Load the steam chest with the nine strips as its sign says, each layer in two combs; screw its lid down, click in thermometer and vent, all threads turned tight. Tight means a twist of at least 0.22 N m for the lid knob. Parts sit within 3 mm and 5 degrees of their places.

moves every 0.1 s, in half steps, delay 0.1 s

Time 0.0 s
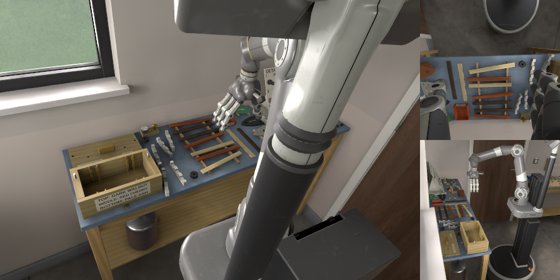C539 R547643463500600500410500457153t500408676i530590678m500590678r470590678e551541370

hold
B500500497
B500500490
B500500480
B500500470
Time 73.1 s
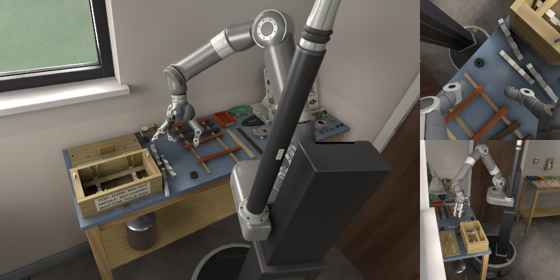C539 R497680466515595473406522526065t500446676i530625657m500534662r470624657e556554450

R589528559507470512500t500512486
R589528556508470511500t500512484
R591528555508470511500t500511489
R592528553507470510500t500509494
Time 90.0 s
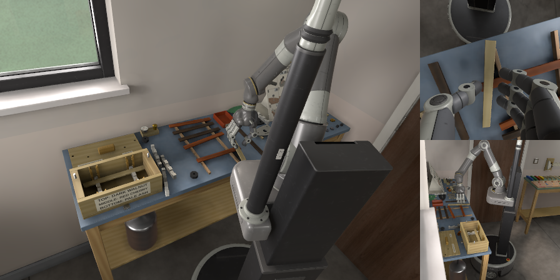C539 R560698494494598484402491482030t500473676i530525678m500525678r470525678e592551452

R494506523
R491514541
R487518557
R488522559
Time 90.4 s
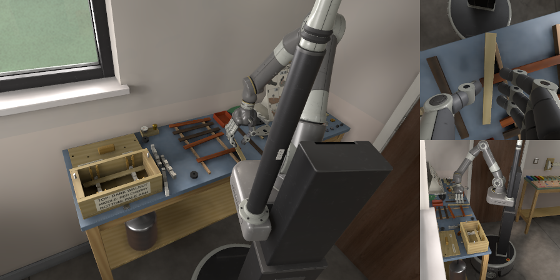C539 R559699499494598484402491482030t500473676i530526678m500525678r470525678e592553456

R491528541
R494534523
R499534510
R501528502
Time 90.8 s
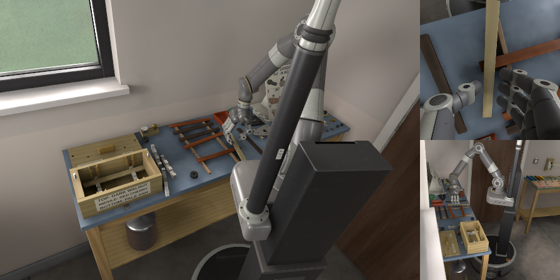C539 R557705508494598483402491482030t500473676i530526678m500525678r470525678e591560466

R500514500
hold
hold
Rt500502500i500499500m500499500r500499500
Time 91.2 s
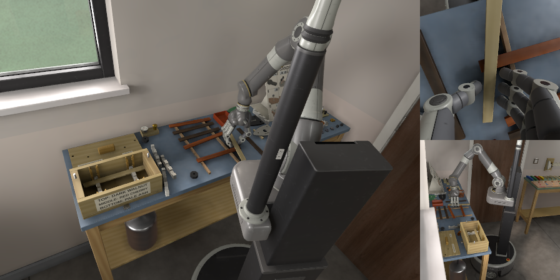C539 R557709508494598484402491482030t500473676i530526678m500525678r470525678e591562468

Rt500505500i500496500m500495500r500495500
hold
Rt500505500i500496500m500495500r500495500
Rt500505500i500496500m500495500r500495500
Rt500501500i500496500m500495500r500495500
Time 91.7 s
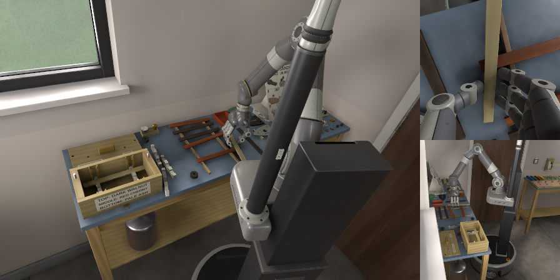C539 R557709508494598484402491482021t500477676i530522678m500521678r470521678e591562468

Rt500499500i500496500m500500499r500501500
Rt500504499i500499500m500499500r500499500
Rt500508497i500499499m500498499r500498499
Rt500512496i500498499m500495499r500495498
